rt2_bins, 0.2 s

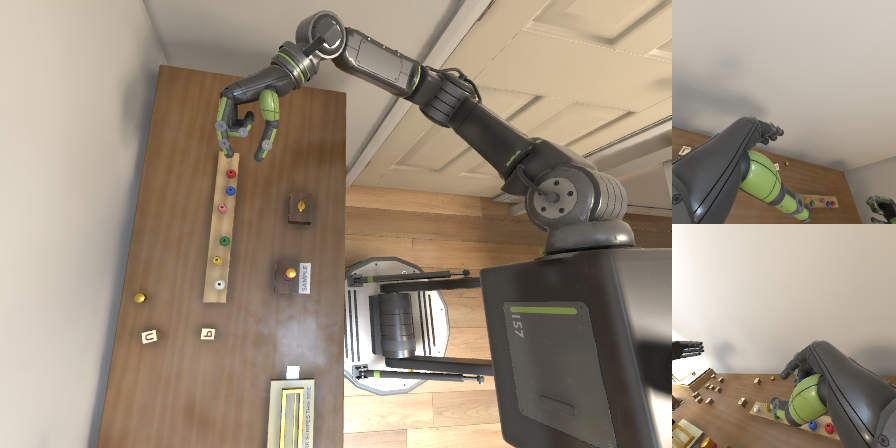R 507 -328 176, 9 90 -42, 98 -1 18, 17, tips 15 25 124, 15 69 125, 6 44 74, -10 40 66, -21 39 60. L 592 108 259, -1 -95 -30, -97 -7 24, 96, tips 15 12 123, 21 -106 124, 4 -106 125, -13 -107 122, -28 -104 102. Camera 480 -100 662, -22 -22 -95, -98 4 21

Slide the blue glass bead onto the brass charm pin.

0 144 127 116 104 135 142 210 128 128 128 128 128 128 128 128 128 128 128 128 128 128 128 128 128 128 128 128 128 0 128 128 128 128 128 128 128 128 128 128 128 128 128 128 128
